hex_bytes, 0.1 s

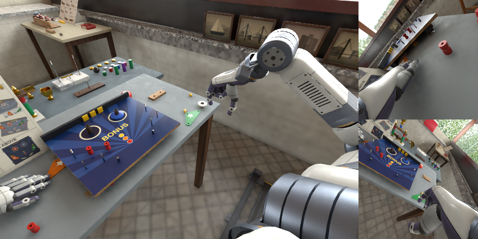R 128 328 452, 0 100 0, -71 0 71, 38, tips 15 11 125, 15 83 126, 6 43 74, -10 40 66, -22 39 60. L -493 566 234, 0 98 19, -57 15 -81, 33, tips 55 -104 74, 27 -145 95, 4 -158 96, -17 -145 97, -40 -123 85. Base. Head -39 40. Camera 1335, 0 65 76, 100 0 0

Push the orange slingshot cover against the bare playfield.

8008008008008008009BB8008008008008008008008008008008008008008008007F879780F806806835B1180080080080080080080180D80B800800800800800800800800800800800
